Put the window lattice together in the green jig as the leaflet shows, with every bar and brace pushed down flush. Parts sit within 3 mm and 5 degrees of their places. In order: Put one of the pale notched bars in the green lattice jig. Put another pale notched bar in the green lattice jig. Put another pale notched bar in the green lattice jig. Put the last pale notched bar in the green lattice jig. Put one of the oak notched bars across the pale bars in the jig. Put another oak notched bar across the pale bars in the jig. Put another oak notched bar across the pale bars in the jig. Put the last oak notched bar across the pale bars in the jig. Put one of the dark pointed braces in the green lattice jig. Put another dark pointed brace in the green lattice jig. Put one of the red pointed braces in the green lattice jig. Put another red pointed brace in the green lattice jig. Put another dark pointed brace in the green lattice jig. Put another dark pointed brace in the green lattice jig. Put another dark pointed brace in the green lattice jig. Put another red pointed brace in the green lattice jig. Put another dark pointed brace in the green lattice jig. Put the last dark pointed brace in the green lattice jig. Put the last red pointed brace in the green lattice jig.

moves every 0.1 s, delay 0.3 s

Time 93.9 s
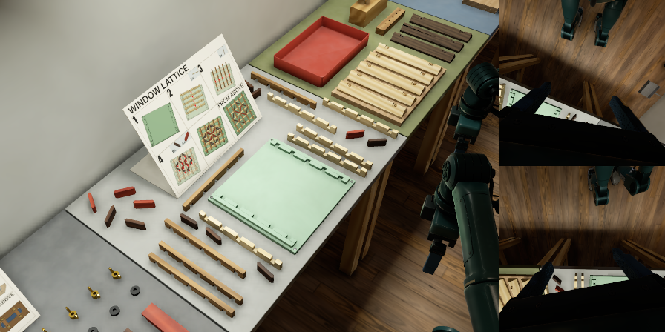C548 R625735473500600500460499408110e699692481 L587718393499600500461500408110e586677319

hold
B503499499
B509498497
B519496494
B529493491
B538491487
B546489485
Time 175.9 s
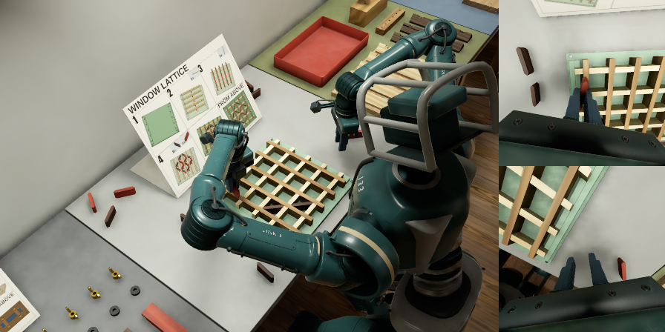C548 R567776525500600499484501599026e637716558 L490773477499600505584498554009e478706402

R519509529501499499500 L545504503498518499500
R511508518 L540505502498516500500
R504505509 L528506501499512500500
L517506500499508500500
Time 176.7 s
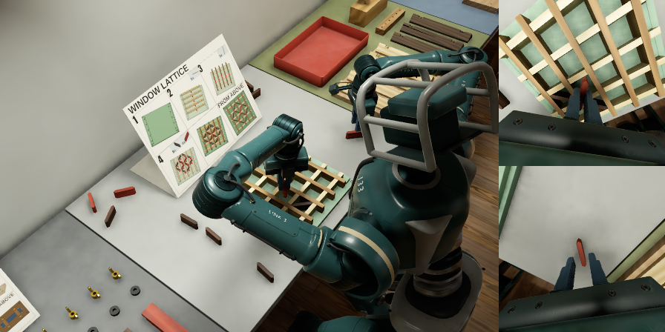C548 R580781545501600500483500598026e654730554 L521776479499600500599501513009e483704417

R500506500 L499504500
R500513500 L499509501
R500516500 L500511501
R500515500 L500511500
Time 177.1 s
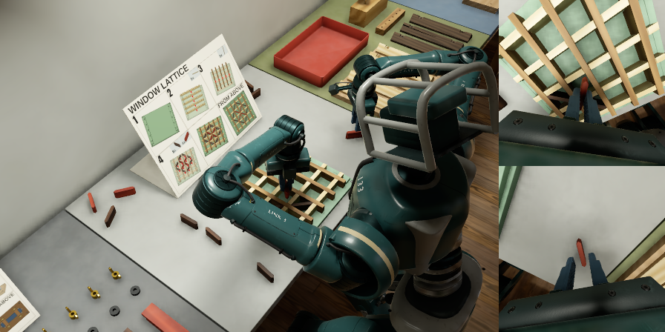C548 R580781545501600500483500598026e654730554 L522776479500600500599500513009e482705417

R500513500 L500512500
R500510500 L500513500
R500505500 L500513500e500502503
R500502500500500501474 L500511500
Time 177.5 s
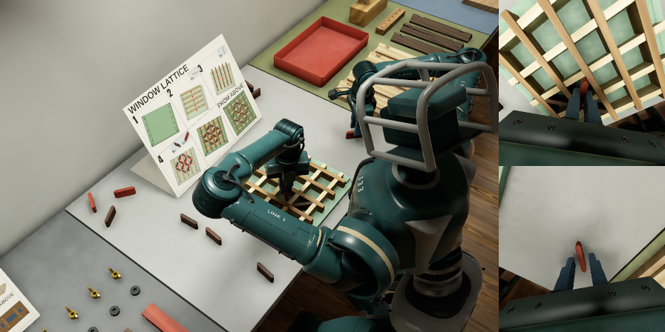C548 R580788545501600500483500598026e654731554 L521781479500600500599500513009e482707419

R500501500 L500508500
L500506500
hold
hold
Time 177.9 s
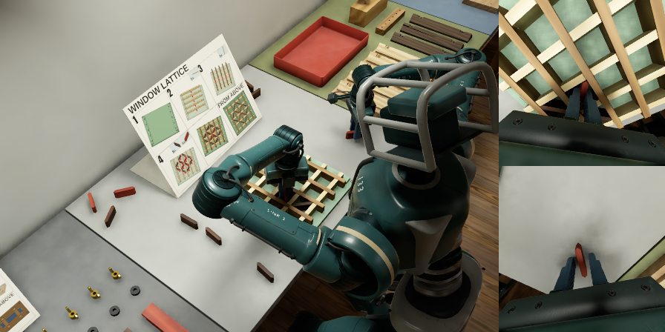C548 R580789545500600500483500598017e655731554 L521786479500600500599500513009e482708420

R500495500 L500501500500500500510
R500488500 L500501500500500500506
R499477499 L500500500
R495470495 L500498500
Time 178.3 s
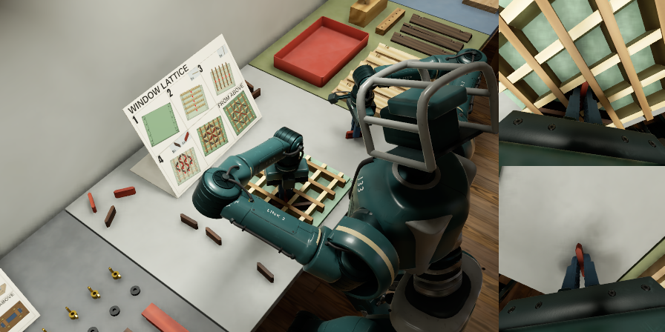C548 R580789545500600500483500598009e655731554 L521786479500600500599500513009e482708420

R482473481500501500500 L500494500
R470480467 L499489499
R463487459 L493482496501498500500
R461491458500501500500 L486477491500494500500
